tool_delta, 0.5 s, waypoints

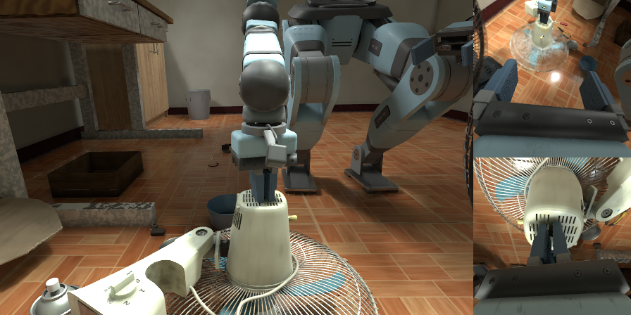R 40 201 441, 0 100 0, -97 0 -26, 8. L 414 -17 613, -86 42 -31, -35 -3 94, 94. Camera 471, -1 30 95, 100 2 0

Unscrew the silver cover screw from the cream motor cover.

R500499500500500385492 L500500500
